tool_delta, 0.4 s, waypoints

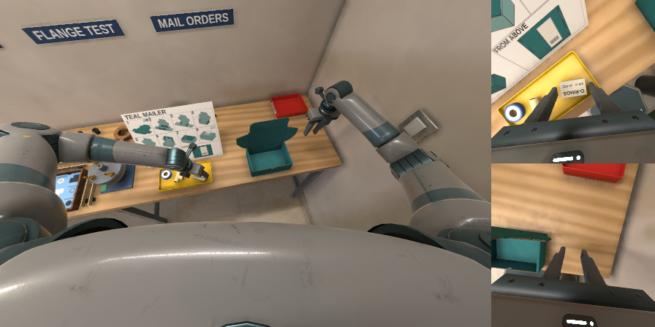R 330 670 522, -2 99 10, 98 0 20, 40. L -243 784 340, 6 98 20, 95 0 -30, 80. Base. Head 1 63. Camera 832, 0 89 45, 100 0 0

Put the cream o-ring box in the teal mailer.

R500500500 L493499528500500499503 B500500500
